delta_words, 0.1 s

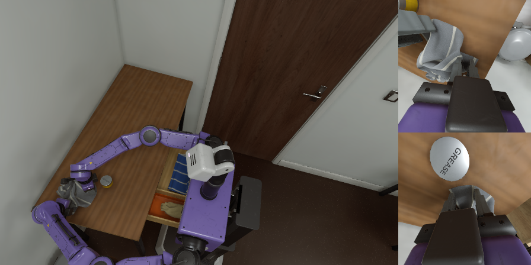R -383 1216 445, 0 100 0, 44 0 -90, 45. L -451 1216 341, 8 93 36, -20 37 -91, 17. Base. Camera 1365, 11 82 56, 99 -14 0

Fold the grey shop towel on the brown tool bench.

R down 6 L right 1 down 6 away 1 B500500500
